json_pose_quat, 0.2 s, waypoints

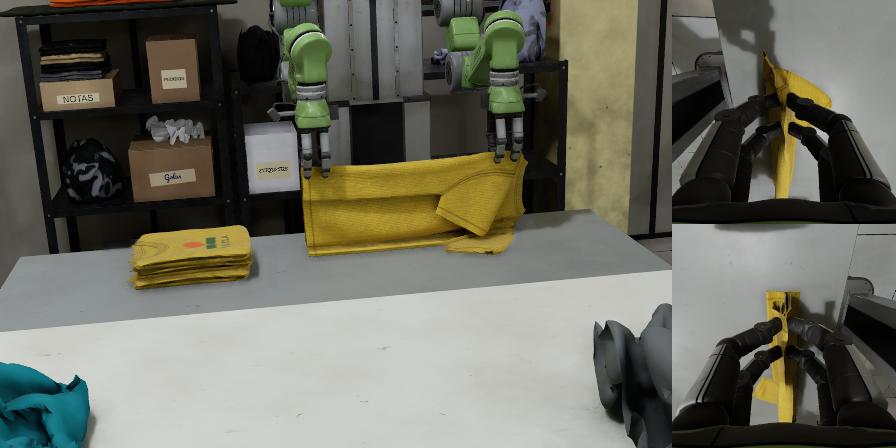R 354 -205 176, 0 0 -100, -100 0 0, 0, tips 18 -7 147, 18 9 147, -18 8 147, -18 -8 147. L 355 197 177, 0 0 -100, 100 0 0, 0, tips 19 7 147, 18 -9 147, -18 -6 147, -18 11 147. Base. Camera 2211 -393 628, -95 11 -29, 13 99 -5
{"right": {"position": [0.354, -0.205, 0.176], "rotation": [0.001, -0.708, 0.706, -0.001], "gripper": 0.000, "thumb": [0.018, -0.007, 0.147], "index": [0.018, 0.009, 0.147], "middle": [-0.018, 0.008, 0.147], "ring": [-0.018, -0.008, 0.147]}, "left": {"position": [0.355, 0.197, 0.177], "rotation": [0.003, -0.708, -0.707, 0.000], "gripper": 0.000, "thumb": [0.019, 0.007, 0.147], "index": [0.018, -0.009, 0.147], "middle": [-0.018, -0.006, 0.147], "ring": [-0.018, 0.011, 0.147]}, "base": [0.000, 0.000, 0.000]}

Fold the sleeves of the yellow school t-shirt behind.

{"right": {"position": [0.343, -0.205, 0.183], "rotation": [0.000, -0.708, 0.706, 0.001], "thumb": [0.018, 0.028, 0.122], "index": [0.018, -0.038, 0.110], "middle": [-0.018, -0.038, 0.108], "ring": [-0.018, 0.040, 0.107]}, "left": {"position": [0.345, 0.197, 0.185], "rotation": [0.004, -0.708, -0.706, 0.001], "thumb": [0.019, -0.027, 0.123], "index": [0.018, 0.037, 0.110], "middle": [-0.018, 0.039, 0.108], "ring": [-0.018, -0.036, 0.110]}}
